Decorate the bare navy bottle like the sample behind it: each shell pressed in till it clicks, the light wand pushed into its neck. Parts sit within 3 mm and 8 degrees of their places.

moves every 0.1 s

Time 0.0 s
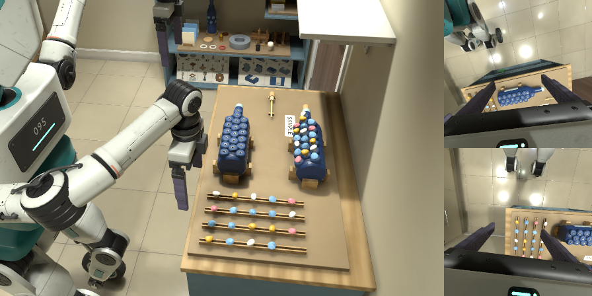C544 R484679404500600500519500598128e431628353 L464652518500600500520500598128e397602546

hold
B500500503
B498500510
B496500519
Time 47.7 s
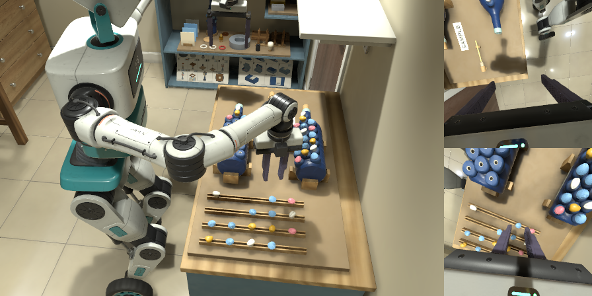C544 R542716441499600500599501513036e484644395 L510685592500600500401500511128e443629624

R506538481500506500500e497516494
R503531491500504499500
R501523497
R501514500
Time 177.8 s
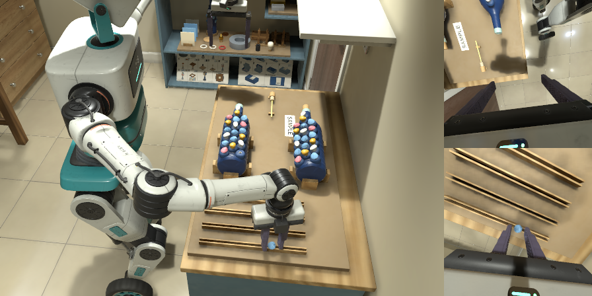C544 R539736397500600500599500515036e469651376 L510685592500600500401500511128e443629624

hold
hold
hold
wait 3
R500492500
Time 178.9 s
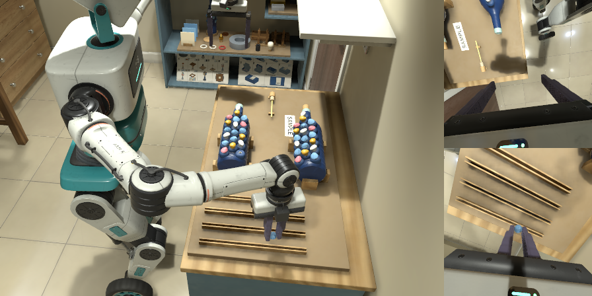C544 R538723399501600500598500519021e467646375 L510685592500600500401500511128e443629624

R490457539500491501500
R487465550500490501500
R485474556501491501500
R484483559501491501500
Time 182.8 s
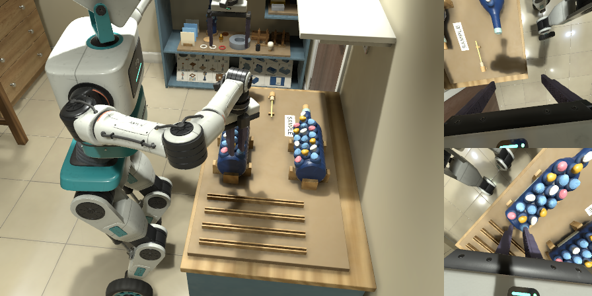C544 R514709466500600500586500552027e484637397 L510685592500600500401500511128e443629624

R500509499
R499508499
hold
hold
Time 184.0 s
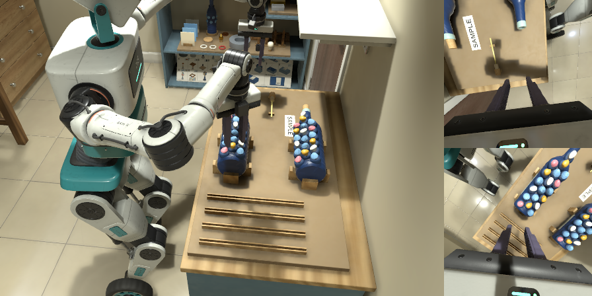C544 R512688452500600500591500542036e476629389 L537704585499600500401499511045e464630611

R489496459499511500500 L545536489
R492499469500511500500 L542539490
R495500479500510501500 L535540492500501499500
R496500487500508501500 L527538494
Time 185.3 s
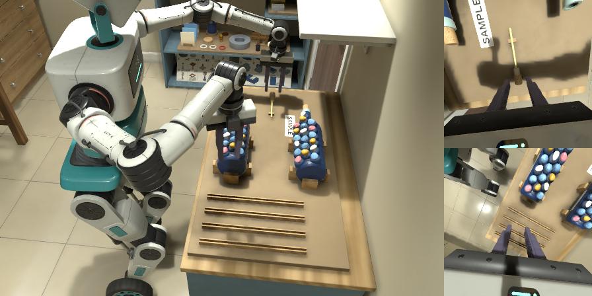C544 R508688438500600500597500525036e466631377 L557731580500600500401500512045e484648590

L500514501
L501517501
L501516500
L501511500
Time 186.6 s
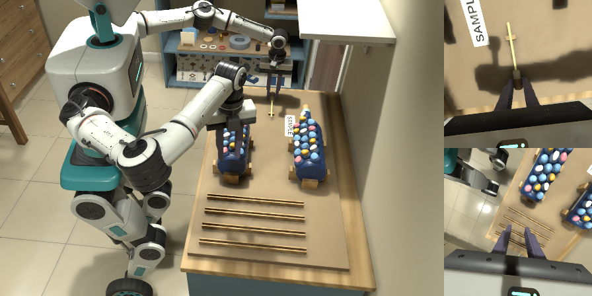C544 R508688439500600500597500525036e466630377 L557740581500600500401500513024e485652588

hold
hold
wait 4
L501494500
L499486500
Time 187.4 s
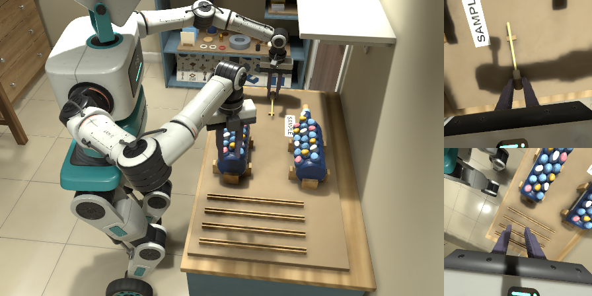C544 R508688439500600500597500525036e466630377 L557739580500600500401500513024e485652588

L491478502
L480474504500499500500
L464480508e474473539
L452490509
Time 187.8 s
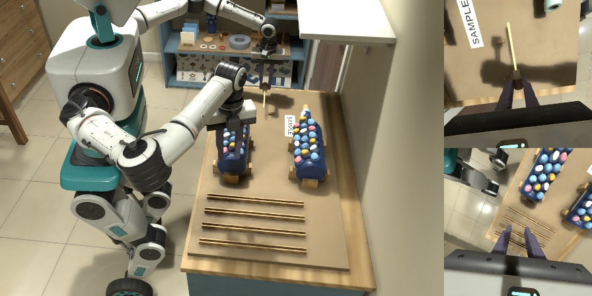C544 R508688439500600500597500525036e466630377 L548729582501600501401501512024e477642600

L450497508499499501500
L454499508
L464500506
L473501505
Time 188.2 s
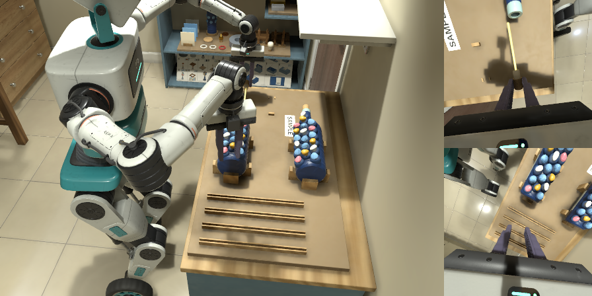C544 R508688439500600500597500525036e466631377 L527728586501600500401501511024e462639615

L483501503
L491500502
hold
hold
hold
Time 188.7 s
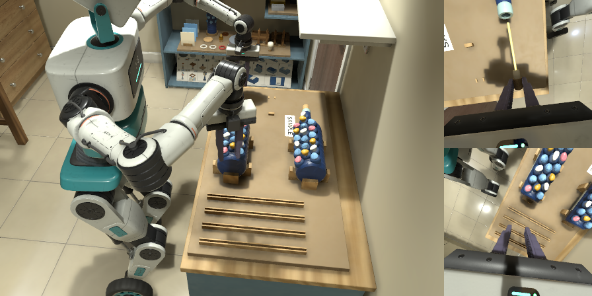C544 R508688439500600500597500525036e466631377 L524728586500600500401500511024e459639618

L499500492
L498500482e507495494
L497500473
L496500465
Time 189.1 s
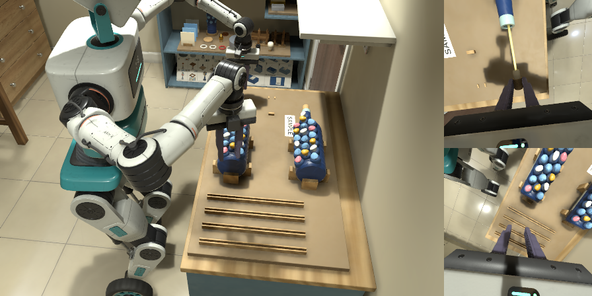C544 R508688439500600500597500525036e466631377 L523728579500600500401500511024e461638616

L495500461
L495500460
L495500466e514496486
L496500475e511495488
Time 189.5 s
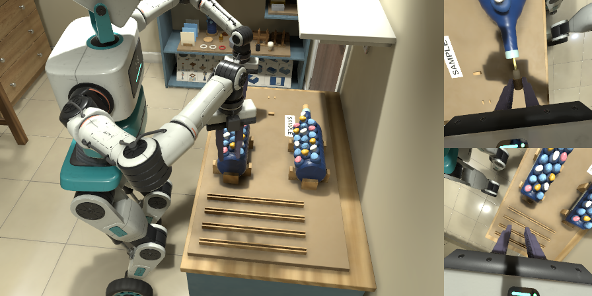C544 R508688438500600500597500525036e466631377 L521728563500600500401500511024e468636610

L498500484
L499500491
hold
L500500499
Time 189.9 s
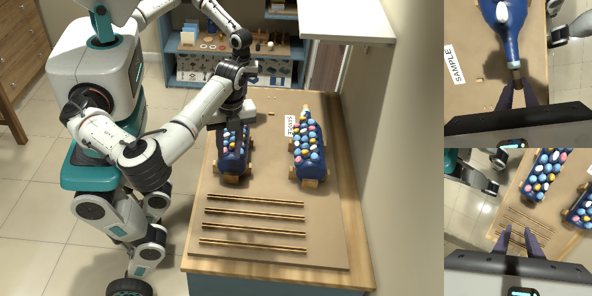C544 R508688439500600500597500525036e466631377 L520728558500600500401500511024e470636608

hold
hold
L501500498
L501500495
L500500492
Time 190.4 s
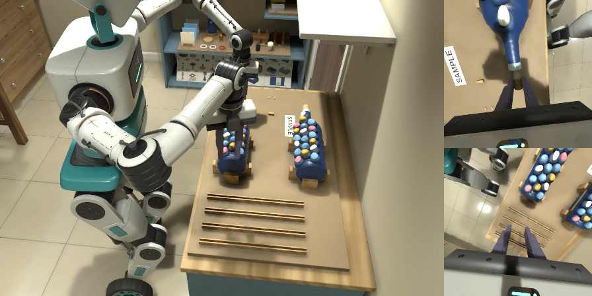C544 R508688439500600500597500525036e466631377 L521728556500600500401500511024e471636607

L499500490
L499500489
L499499488
L499499490
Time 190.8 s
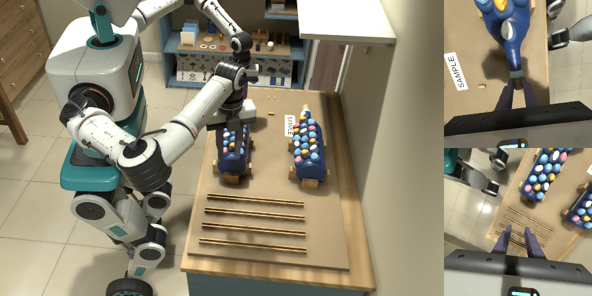C544 R508688439500600500597500525036e466631377 L520728552500600500401500511024e473635605

L499500492
L499500495
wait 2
L500500498
L500500499499500500518
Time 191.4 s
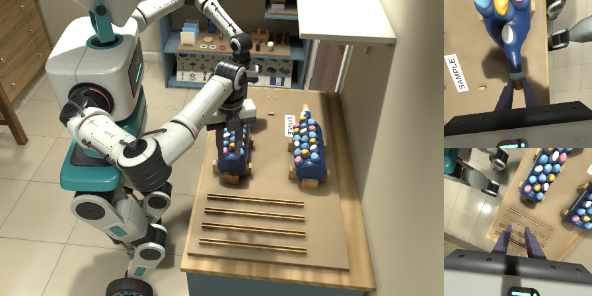C544 R508688439500600500597500525036e466631377 L520728550500600500401500511024e474635604

hold
hold
hold
L500500501
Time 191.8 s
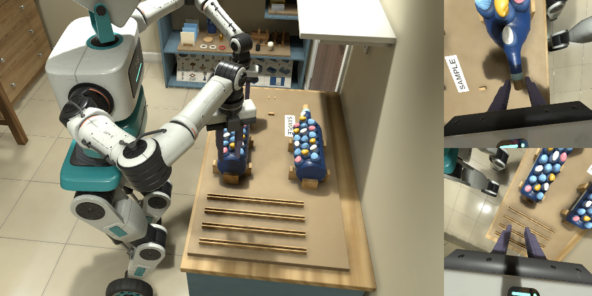C544 R508688438500600500597500525036e466631377 L520728550500600499401500511042e474636604

hold
hold
hold
L500494500
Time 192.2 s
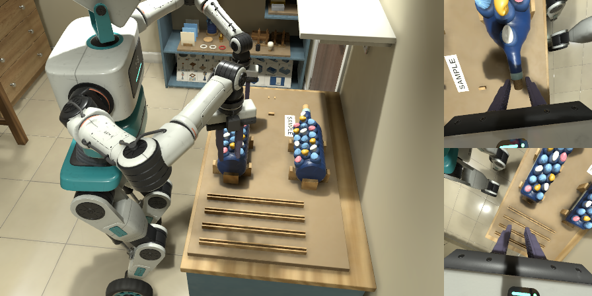C544 R508688439500600500597500525036e466631377 L520728550500600499401500511042e473636604

L500486500
L500476500
L501468503e494483501
L502462511e489483506
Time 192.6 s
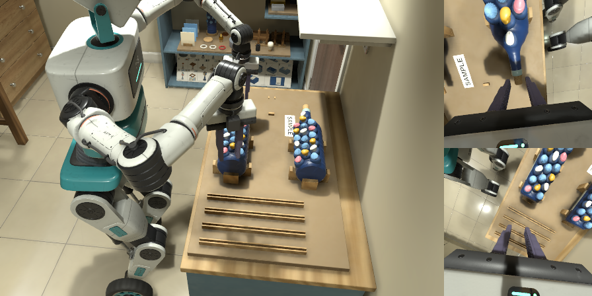C544 R508688439500600500597500525036e466631377 L520718551500600499401500511042e471631605

L502461519e486487510
L503467523
L503476522
L502484516
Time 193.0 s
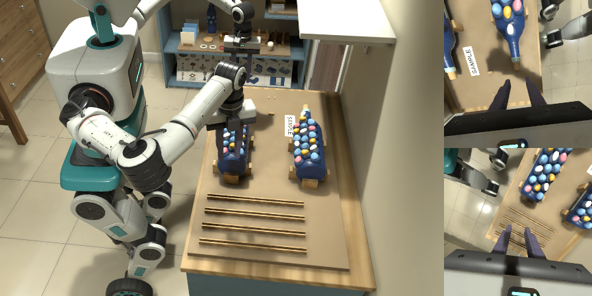C544 R508688439500600500597500525036e466631377 L521704559500600499401501511042e465627610

L501489510
L501495505
L500499502
hold
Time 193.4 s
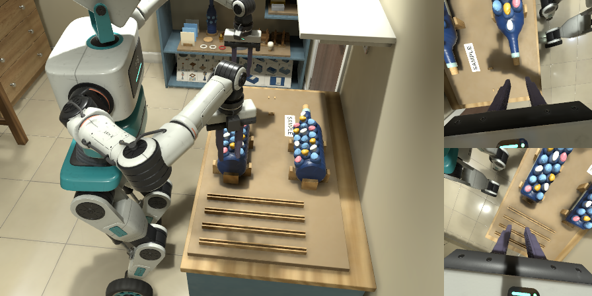C544 R508688439500600500597500525036e466631377 L522700563500600499401500511042e464626611

hold
hold
hold
hold
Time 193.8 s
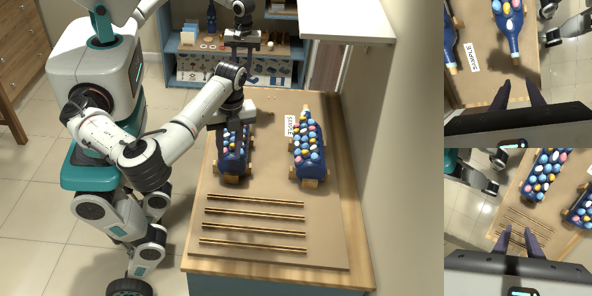C544 R508688439500600500597500525036e466631377 L521700563500600499401500511042e463626611

hold
hold
hold
hold
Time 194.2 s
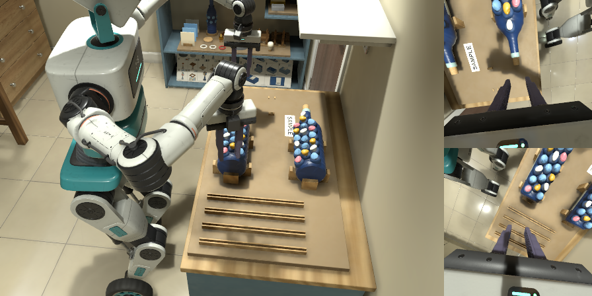C544 R508688439500600500597500525036e466631377 L521700563500600499401500511042e464626611

done
